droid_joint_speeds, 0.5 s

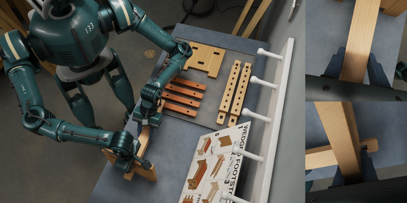R joints 86 5 -83 52 82 -93 8, 581 -35 960, 0 0 -100, 62 -79 0, 18. L joints 52 34 -57 107 59 -79 8, 486 69 909, 28 -36 -89, -78 -62 1, 40. Torso joints 400. Base. Camera 888 -50 1863, -47 20 -86, 50 87 -7

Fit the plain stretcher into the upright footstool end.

[0.00, 0.00, 0.00, 0.00, 0.00, 0.00, 0.00, 1.00, -0.02, 0.01, 0.00, 0.00, -0.01, 0.03, -0.01, 0.55, 0.000, 0.000, 0.000, 0.000]
